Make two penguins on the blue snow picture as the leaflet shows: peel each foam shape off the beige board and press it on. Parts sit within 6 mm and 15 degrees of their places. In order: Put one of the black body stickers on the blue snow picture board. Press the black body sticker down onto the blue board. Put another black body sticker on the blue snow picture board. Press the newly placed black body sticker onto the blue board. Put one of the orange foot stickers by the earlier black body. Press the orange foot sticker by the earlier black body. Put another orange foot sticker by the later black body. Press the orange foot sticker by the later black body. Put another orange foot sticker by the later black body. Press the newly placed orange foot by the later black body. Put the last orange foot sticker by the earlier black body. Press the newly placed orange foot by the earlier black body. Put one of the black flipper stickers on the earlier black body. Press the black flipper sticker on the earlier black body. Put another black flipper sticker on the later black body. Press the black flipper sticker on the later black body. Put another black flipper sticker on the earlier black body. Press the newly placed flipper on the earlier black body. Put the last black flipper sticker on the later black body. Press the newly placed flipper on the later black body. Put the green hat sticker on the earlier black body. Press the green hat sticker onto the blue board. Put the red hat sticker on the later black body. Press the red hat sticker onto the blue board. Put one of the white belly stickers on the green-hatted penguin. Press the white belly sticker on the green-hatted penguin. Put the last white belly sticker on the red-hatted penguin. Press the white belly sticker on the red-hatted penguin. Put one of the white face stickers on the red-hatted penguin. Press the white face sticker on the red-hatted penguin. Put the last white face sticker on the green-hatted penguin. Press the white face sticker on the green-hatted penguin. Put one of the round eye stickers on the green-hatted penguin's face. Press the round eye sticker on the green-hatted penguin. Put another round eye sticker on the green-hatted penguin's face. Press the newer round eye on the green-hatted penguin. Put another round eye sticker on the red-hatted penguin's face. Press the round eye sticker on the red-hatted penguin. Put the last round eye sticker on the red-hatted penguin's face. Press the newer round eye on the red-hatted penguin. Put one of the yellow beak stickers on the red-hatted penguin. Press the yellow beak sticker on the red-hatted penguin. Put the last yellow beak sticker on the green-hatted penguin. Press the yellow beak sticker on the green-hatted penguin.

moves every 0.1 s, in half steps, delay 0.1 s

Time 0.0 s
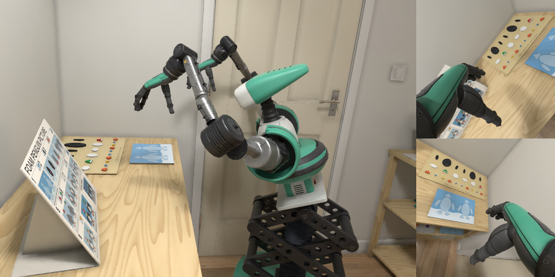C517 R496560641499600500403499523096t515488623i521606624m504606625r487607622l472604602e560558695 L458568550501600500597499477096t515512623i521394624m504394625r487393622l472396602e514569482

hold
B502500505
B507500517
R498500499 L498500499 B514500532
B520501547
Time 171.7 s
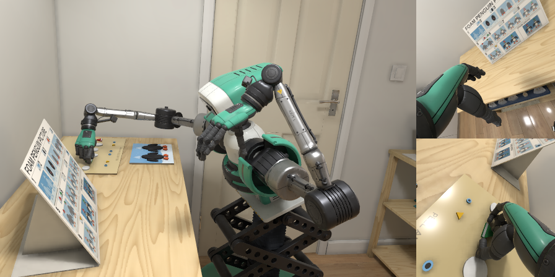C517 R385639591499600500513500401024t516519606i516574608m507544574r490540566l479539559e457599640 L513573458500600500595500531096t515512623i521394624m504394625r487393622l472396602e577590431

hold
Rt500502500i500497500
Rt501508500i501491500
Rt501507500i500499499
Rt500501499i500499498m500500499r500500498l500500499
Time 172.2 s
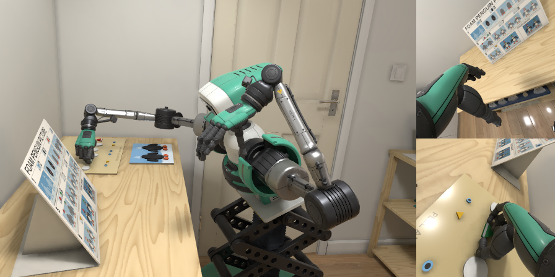C517 R385639591499600500513500401020t516522606i517571608m507544574r490540566l479539559e457599640 L513573458500600500595500531096t515512623i521394624m504394625r487393622l472396602e577590431

Rt500500499i501498498m500500497r500500497l501500497
Rt500500499i501496499r500500497
Rt500501500m500500497r500500497l501501497
R499498502t500502500m500500497r500500497
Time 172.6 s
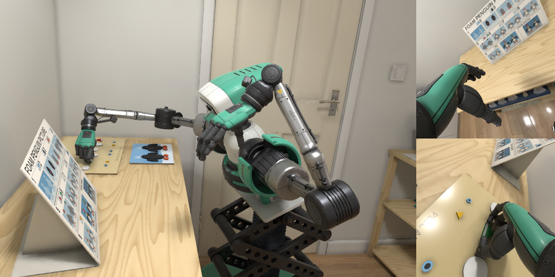C517 R385639591499600500513500401018t517523606i517570607m507544571r490540563l479539557e457599640 L513573458500600500595500531096t515512623i521394624m504394625r487393622l472396602e577590431

R501496503t500503500i500496500m500500497r500500497l500500498
R501494503m500500497r500501498l500501498
R500492500t500503499m500500497r500501498
R501488498t501504499i501496499l500501499
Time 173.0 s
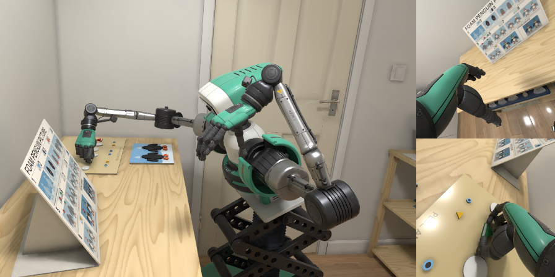C517 R385639591499600500513500401018t517524607i517569607m507544568r490540560l479540554e457599640 L513573458500600500595500531096t515512623i521394624m504394625r487393622l472396602e577590431

R502484501r499501499
R513474513r499501499
R525466531
R543466554
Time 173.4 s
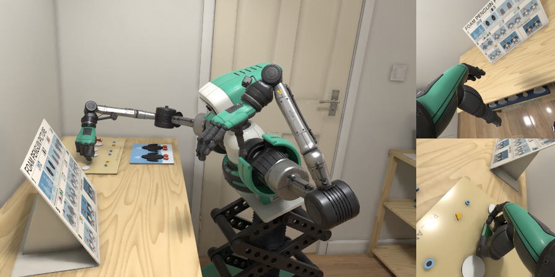C517 R385635592499600500513500401017t517524607i518568608m507544566r490541559l479541553e457598641 L513573458500600500595500531096t515512623i521394624m504394625r487393622l472396602e577590431

R557470573e551490574
R566478584e559492577
R568484585e565498571
R568490585e570502564
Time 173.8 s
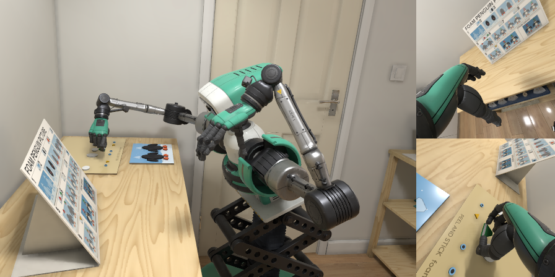C517 R396629606499600500513500401016t517525606i518568608m507544566r490542559l479541553e468596655 L513573458500600500595500531096t515512623i521394624m504394625r487393622l472396602e577590431

R570494586e572502558
R568496588e572498551
R568500588499498497500
R568506585
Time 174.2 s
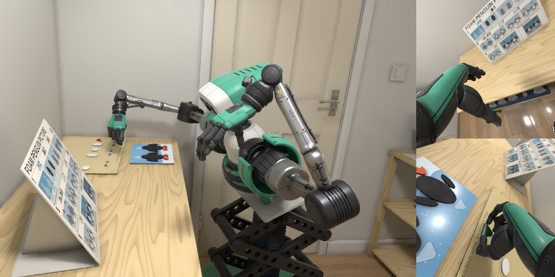C517 R411627625498600500513500401016t517525606i518568607m507544566r490542559l479541553e483596668 L513573458500600500595500531096t515512623i521394624m504394625r487393622l472396602e577590431

R565512583
R553520568
R536522546
R519516522
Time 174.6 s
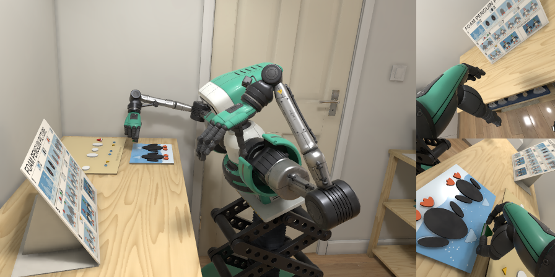C517 R424630641499600499514500401016t517525606i518568607m507544566r490542559l479541553e498595675 L513573458500600500595500531096t515512623i521394624m504394625r487393622l472396602e577590431

R507506507
hold
hold
R500514500
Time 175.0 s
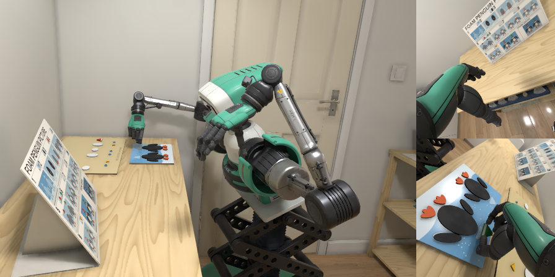C517 R426632644500600500514500401016t517525606i518568607m507544566r490542559l479541553e501595676 L513573458500600500595500531096t515512623i521394624m504394625r487393622l472396602e577590431

R498526499498500499500
R500528500
R500522500
R500516500
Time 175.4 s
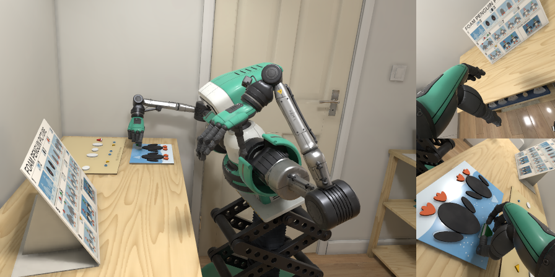C517 R426636644500600499514499401016t517525606i518568607m507544566r490542559l479541553e501595676 L513573458500600500595500531096t515512623i521394624m504394625r487393622l472396602e577590431

R500510500
hold
Rt500503499
Rt500501500i500499500
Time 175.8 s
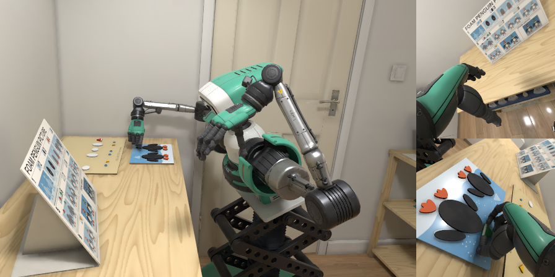C517 R426639644500600499514499401015t517525606i518568607m507544566r490542559l479541553e501595676 L513573458500600500595500531096t515512623i521394624m504394625r487393622l472396602e577590431

Rt500499500i500501500
Rt500498500i500502500
Rt500497500i500503500
Rt500497500i500503500
hold
Ri499502500m500500504r500499503l500500502
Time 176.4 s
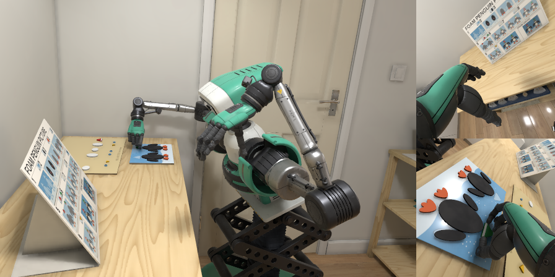C517 R426639644500600499514499401020t517522606i518571607m507544566r490542559l479541553e501595676 L513573458500600500595500531096t515512623i521394624m504394625r487393622l472396602e577590431

Rt499500500m500500506r500498503
R501486498507500500500m500500506r500498504l501498503
R499474502513500502500m499500504r500499503l501498503
R489480519513500502500l500499504
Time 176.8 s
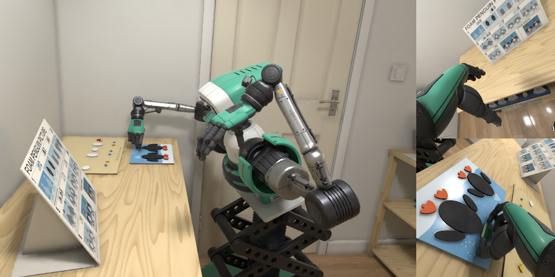C517 R426637644500600502514502401021t517521606i517572607m507544572r490539562l479540556e501595676 L513573458500600500595500531096t515512623i521394624m504394625r487393622l472396602e577590431

R481494538511500502500m500500502r500500502l500500502
R484504530l500500502
R494508513r500501501
R501510503r500501501
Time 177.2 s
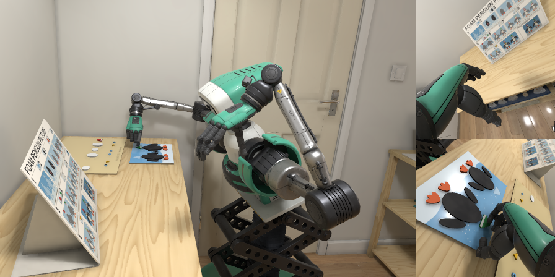C517 R423636650499600508514508401021t516521606i517572607m506543574r490539565l478539559e499595676 L513573458500600500595500531096t515512623i521394624m504394625r487393622l472396602e577590431

R501510498r500501501
R501510498
R500508500
R501508503i500501501
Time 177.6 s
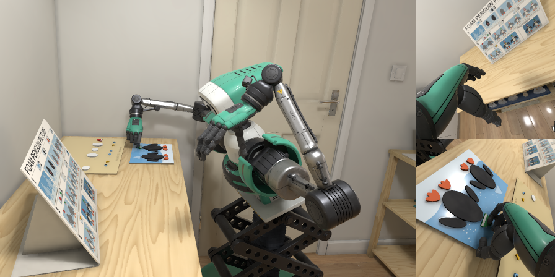C517 R423638650498600508514508401021t516521606i517571606m506543574r490540566l478539560e499595676 L513573458500600500595500531096t515512623i521394624m504394625r487393622l472396602e577590431

hold
Ri499502502
hold
R501504503i499502503
R502494501
R499482502t501503500i500499502
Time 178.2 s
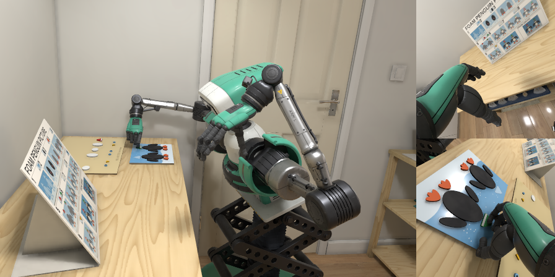C517 R423637650499600508514508401021t516521606i517572608m506543574r490540566l478539560e499595676 L513573458500600500595500531096t515512623i521394624m504394625r487393622l472396602e577590431

R491472503500508500500t500502500i500498500m500500499
R482468505500516500500t500504499i501496498m500500497r500500497l501500498
R470472509500526500500t500503499i501496498l501500497
R460478512499532502500t500499500i500499500m500500501r500500501l500500501
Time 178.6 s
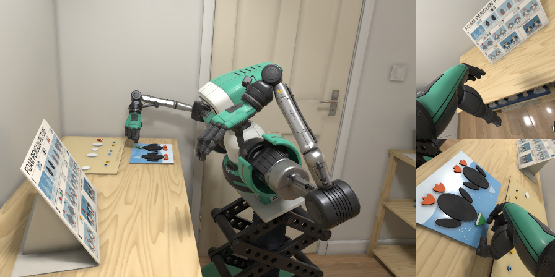C517 R421632651499600508506508400017t517525606i517569607m506544572r490540564l479539558e498595675 L513573458500600500595500531096t515512623i521394624m504394625r487393622l472396602e577590431

R457484514499536502500t500501500i500498500m500500501r500500501l500500501
R458488512499538502500t500499501i499502501m500500502r500500502l500500502
R458490512499538502500
R458492512499536502500i500502500
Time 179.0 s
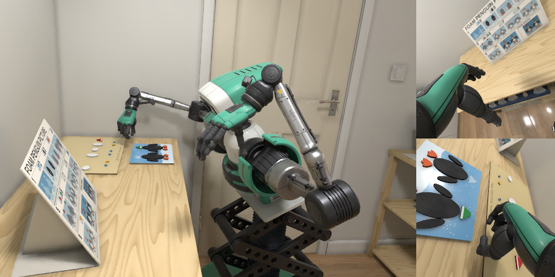C517 R412629653501600506479506402016t517525606i517569608m506543574r490540565l479539559e494595674 L513573458500600500595500531096t515512623i521394624m504394625r487393622l472396602e577590431

R456494511501536503500
R457496514501536503500
R458496512498536503500
R458498512498538503500
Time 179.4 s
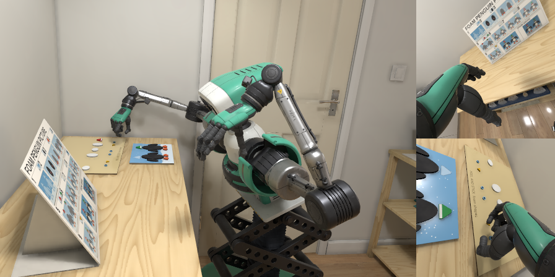C517 R402628656502600505454505412017t517524606i517570607m506543574r490540566l479539560e491596673 L513573458500600500595500531096t515512623i521394624m504394625r487393622l472396602e577590431

R458498512499538502500
R456498511501536503500
R455500513501536503500
R458500512499536502500
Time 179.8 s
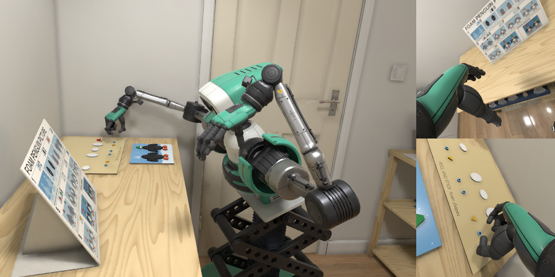C517 R393628659502600503431504427017t517524606i517570607m506543574r490540566l479539560e488596671 L513573458500600500595500531096t515512623i521394624m504394625r487393622l472396602e577590431

R458502512498536503500
R458502512499536504500
R458504512501538503500
R458504512499538502500e484494492
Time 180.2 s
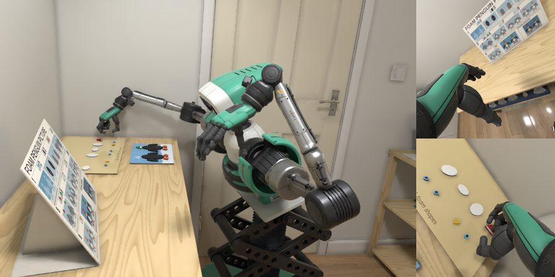C517 R383628662501600501412502452017t517524606i517570607m506543574r490540566l479539560e484597668 L513573458500600500595500531096t515512623i521394624m504394625r487393622l472396602e577590431

R458506512499536502500
R459508513501536503500
R466516511501530503500
R474520509499522502500
